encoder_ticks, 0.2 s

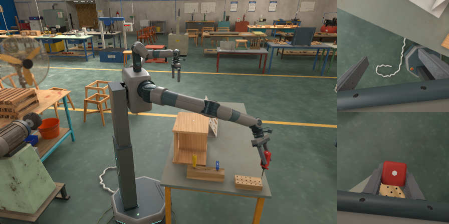R joints 88 54 -120 52 -104 58 -95, 690 -758 262, 13 -49 -86, -96 -26 0, 42. L joints 111 65 -102 105 -79 95 40, 554 422 489, 0 0 -100, 0 -100 0, 128. Torso joints 889. Base. Camera -354 -1663 1220, 33 84 -44, 93 -37 -1
3053,2659,681,2637,865,2706,971,42,3312,2784,893,3243,1144,3127,2504,128,889,0,0,2048

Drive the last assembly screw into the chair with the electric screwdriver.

3029,2650,683,2622,866,2687,976,32,3312,2785,893,3243,1143,3127,2504,128,889,0,0,2048
